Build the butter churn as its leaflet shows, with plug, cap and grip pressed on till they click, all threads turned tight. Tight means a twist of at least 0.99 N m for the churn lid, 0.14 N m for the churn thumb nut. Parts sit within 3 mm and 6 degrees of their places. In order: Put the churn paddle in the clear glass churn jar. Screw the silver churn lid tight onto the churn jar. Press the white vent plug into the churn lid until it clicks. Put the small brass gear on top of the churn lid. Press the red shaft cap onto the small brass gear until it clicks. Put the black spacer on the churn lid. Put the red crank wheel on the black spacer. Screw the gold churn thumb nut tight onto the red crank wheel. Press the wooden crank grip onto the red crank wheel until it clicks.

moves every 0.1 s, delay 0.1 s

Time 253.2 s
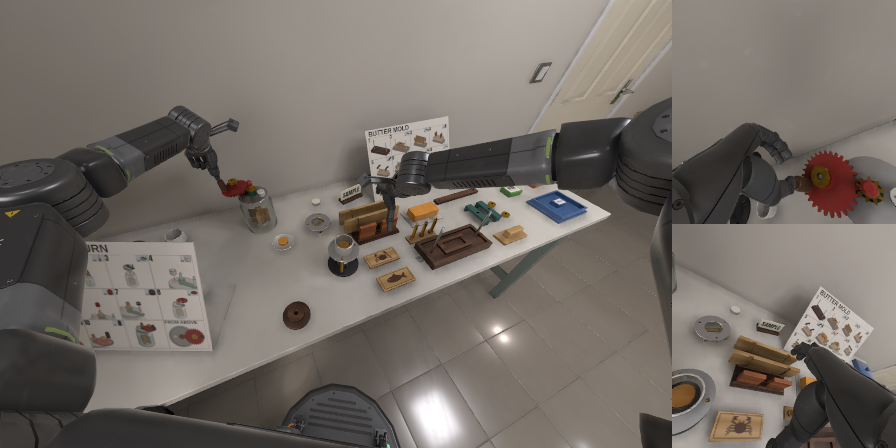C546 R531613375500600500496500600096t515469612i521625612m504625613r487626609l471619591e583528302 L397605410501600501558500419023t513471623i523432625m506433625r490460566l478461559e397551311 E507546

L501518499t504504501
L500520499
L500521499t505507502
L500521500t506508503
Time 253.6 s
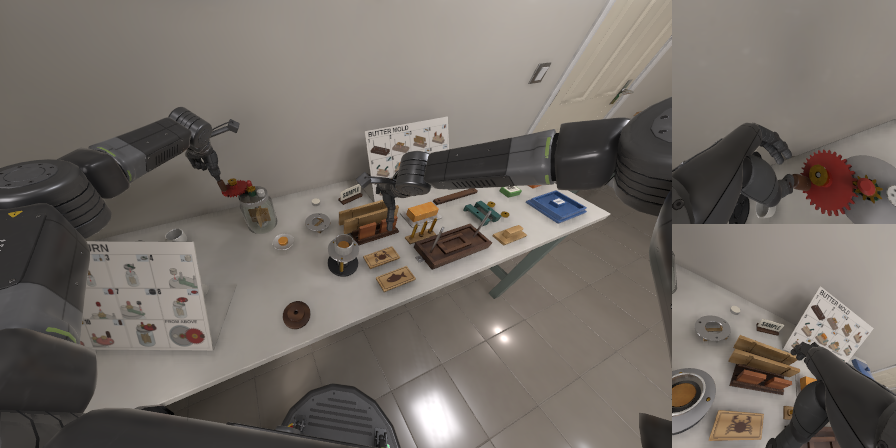C546 R531613376500600500496500600096t515469612i521625612m504625613r487626609l471619591e583528303 L397605410501600501558500419020t512468622i523432625m506433625r490460566l478461559e396552312 E507546

L501521500t506510504
L501522500t507512504
Lt508513504
Lt508515504
Lt508516504
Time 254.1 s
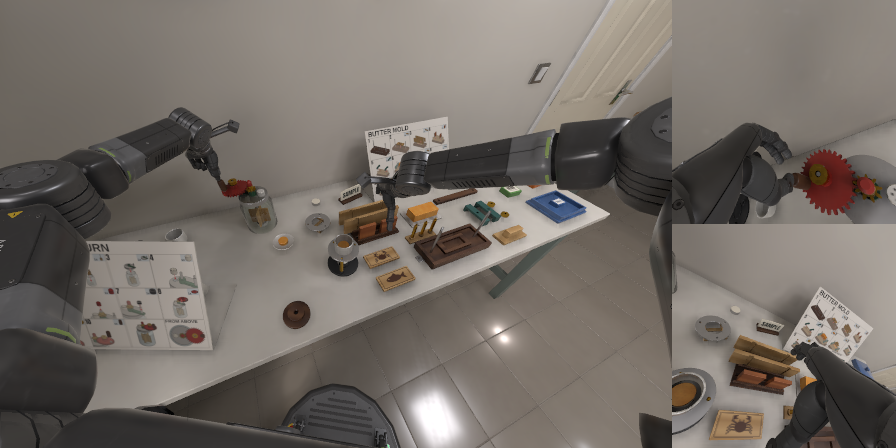C546 R531613376500600500496500600096t515469612i521625612m504625613r487626609l471619591e583528303 L397605410501600501558500419020t513468622i523432625m506433625r490460566l478461559e396552312 E507546

Lt508517504
L500506502499500500500t509517504
L501511501499500501500t509518504
L503510501t508517503
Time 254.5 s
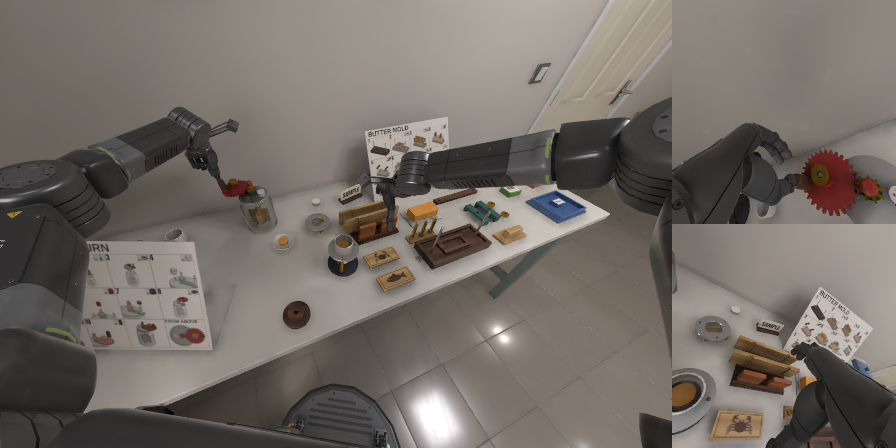C546 R531613375500600500496500600096t515469612i521625612m504625613r487626609l471619591e583528303 L396604409502600500558499419027t515474625i523432625m506433625r490460566l478461559e397552311 E507546

L504501498
L504494498t507508501
L503490499t504505500
L501488498t497495499
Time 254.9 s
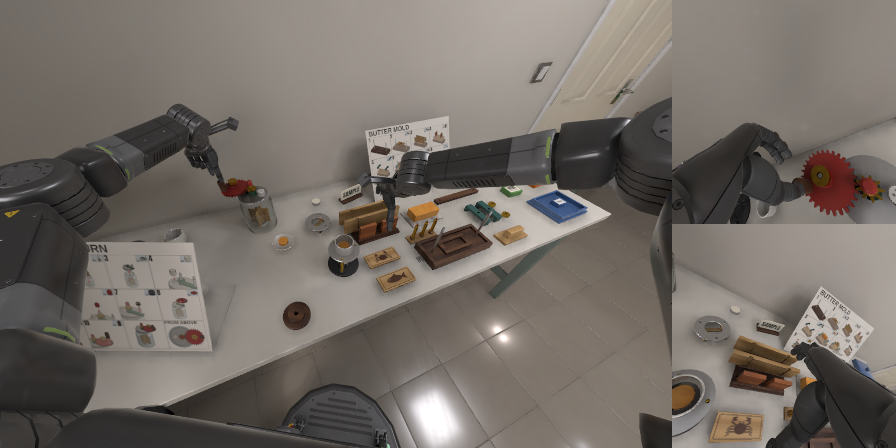C546 R531613375500600500496500600096t515469612i521625612m504625613r487626609l471619591e584528301 L397604409501600499558499418038t522486627i523432625m506433625r490460566l478461559e397551310 E507546

Lt494489498
Lt494490498
Lt496493499
Lt498497499
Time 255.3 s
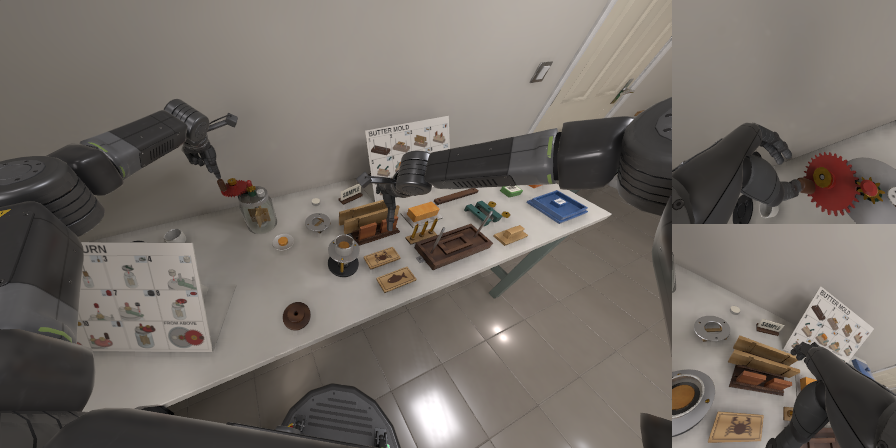C546 R531613375500600500496500600096t515469612i521625612m504625613r487626609l471619591e584527301 L397601408500600500558500419028t516476625i523432625m506433625r490460566l478461559e396550309 E507546

hold
hold
L501490489t500506500i500495500m500494500
L500481478t500511500i500489500m500488500
